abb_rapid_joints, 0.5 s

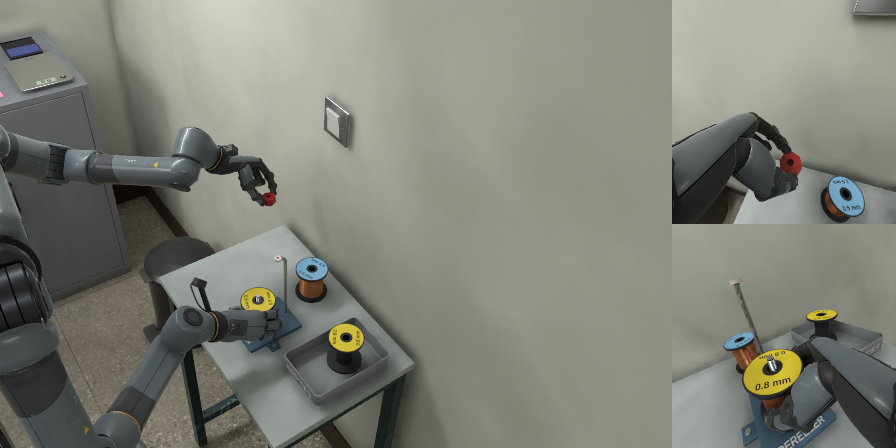R joints -1 30 -50 99 -40 -45 140, 521 -75 57, 50 56 -66, 75 -66 1, 56, tips 17 10 124, 27 82 125, 6 82 125, -15 73 120. L joints 28 37 -38 109 15 -72 102, 638 109 231, 27 -52 -81, -81 -58 10, 14, tips 17 -26 123, 25 -68 125, 6 -45 63, -14 -43 56. Torso joints 752. Camera 130 -935 1184, 42 61 -67, 85 -53 5
T_ROB_R: MoveAbsJ [-0.8,30.0,-49.5,99.1,-40.4,-44.7,139.5], vmax, fine, tool0;
T_ROB_R: g_MoveTo 55.5;
T_ROB_R: Set_thumb [17.5,10.3,123.7];
T_ROB_R: Set_index [26.8,82.4,124.8];
T_ROB_R: Set_middle [5.6,82.2,124.7];
T_ROB_R: Set_ring [-15.0,73.5,120.5];
T_ROB_L: MoveAbsJ [27.6,36.7,-37.7,109.4,14.9,-72.3,102.2], vmax, fine, tool0;
T_ROB_L: g_MoveTo 13.8;
T_ROB_L: Set_thumb [16.7,-26.3,123.4];
T_ROB_L: Set_index [25.5,-68.4,124.7];
T_ROB_L: Set_middle [5.6,-44.8,63.3];
T_ROB_L: Set_ring [-13.5,-42.6,56.0];
Set_torso [752.0];

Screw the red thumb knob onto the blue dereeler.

T_ROB_R: MoveAbsJ [-3.2,32.2,-48.6,101.9,-40.6,-44.2,139.5], vmax, fine, tool0;
T_ROB_R: g_MoveTo 70.0;
T_ROB_R: Set_thumb [16.4,2.9,123.8];
T_ROB_R: Set_index [27.6,91.1,124.8];
T_ROB_R: Set_middle [5.6,90.6,124.7];
T_ROB_R: Set_ring [-16.9,95.0,120.9];
T_ROB_L: MoveAbsJ [27.2,34.4,-39.6,110.1,10.9,-75.6,105.9], vmax, fine, tool0;
T_ROB_L: g_MoveTo 0.0;
T_ROB_L: Set_thumb [18.7,-35.3,121.4];
T_ROB_L: Set_index [24.4,-58.4,122.4];
T_ROB_L: Set_middle [5.6,-44.9,63.3];
T_ROB_L: Set_ring [-13.4,-42.4,56.3];
